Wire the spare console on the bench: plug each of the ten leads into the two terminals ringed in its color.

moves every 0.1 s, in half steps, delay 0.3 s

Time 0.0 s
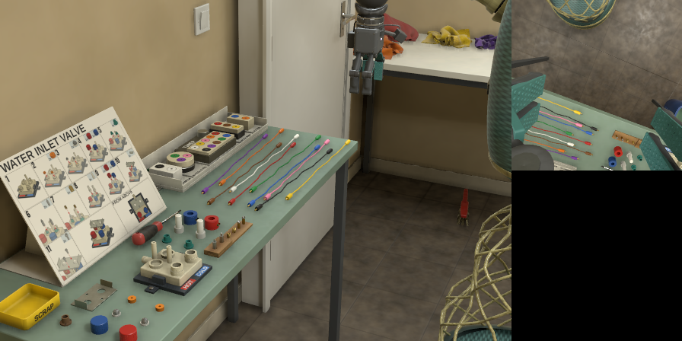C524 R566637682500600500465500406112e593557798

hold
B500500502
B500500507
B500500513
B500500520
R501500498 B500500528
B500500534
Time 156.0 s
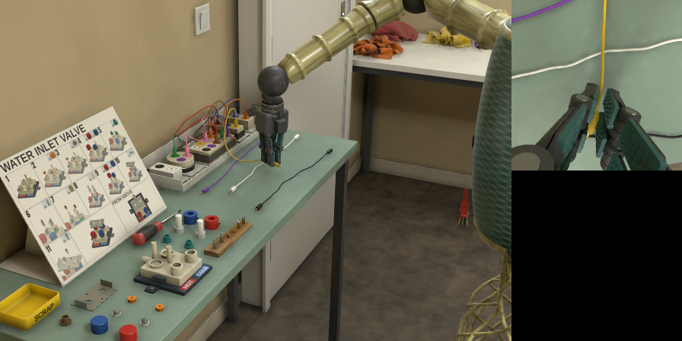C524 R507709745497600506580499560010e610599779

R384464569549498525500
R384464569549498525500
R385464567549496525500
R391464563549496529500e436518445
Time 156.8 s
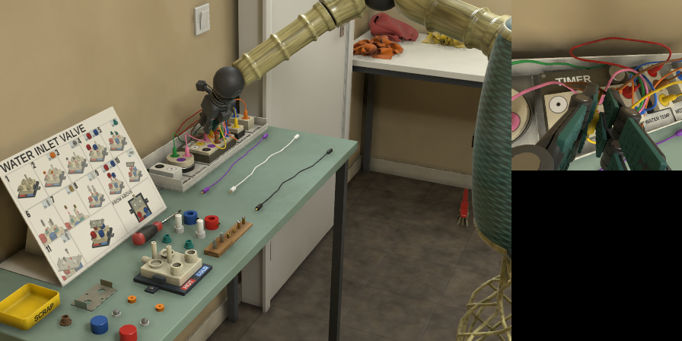C524 R459694774468571563581486557010e581594756

R533496475540486545500
R541520471534486543500
R533544475527488539500
R518554485518490527500
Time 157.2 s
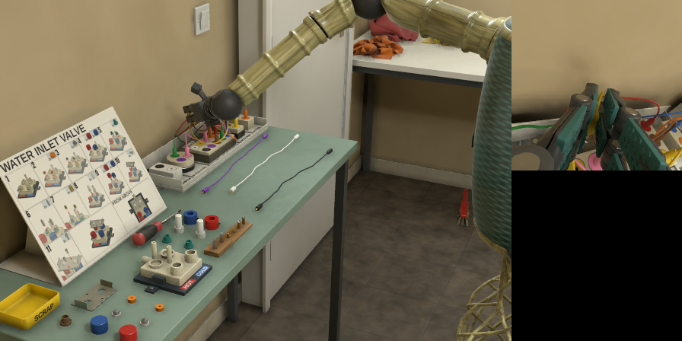C524 R450689779451538578581488557010e575597750

R506550494510494514500
R503528497503498505500
R503510497
R501500498500500500500
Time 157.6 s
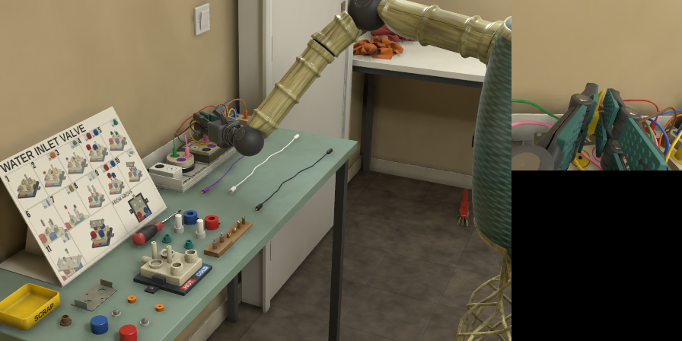C524 R457695774437503577577499563010e574607751

hold
hold
hold
R502500501
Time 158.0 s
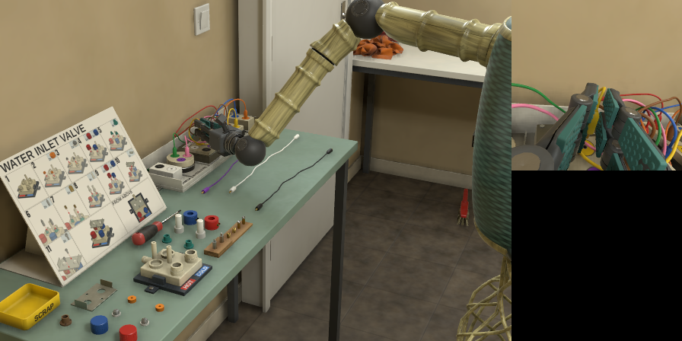C524 R457699773436500577577500564010e573611750

hold
hold
hold
R503504497
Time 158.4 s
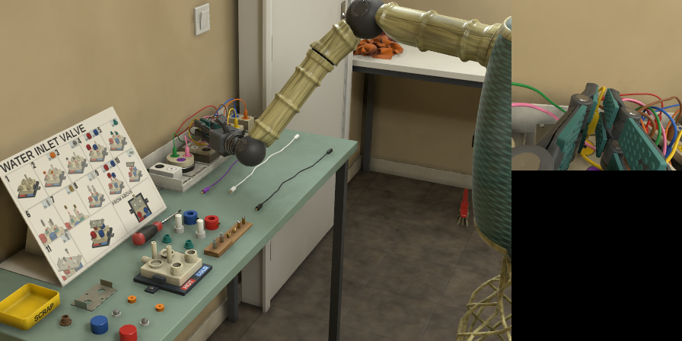C524 R457699773436500577577500564010e573611750

R506510496
R505514497
R500512500
R497508503
R494502506
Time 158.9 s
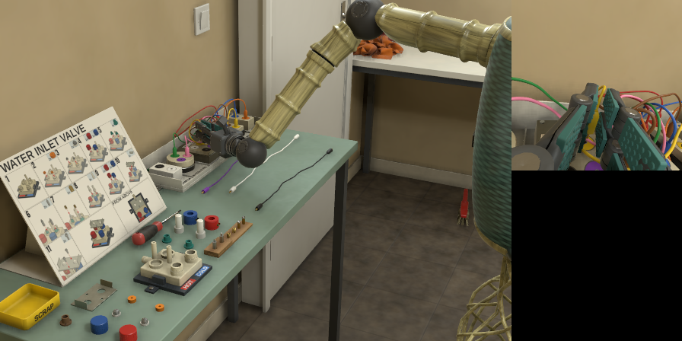C524 R458701773436500577577500564010e573611751

R491500510
R487498513
R484498518
R482498522
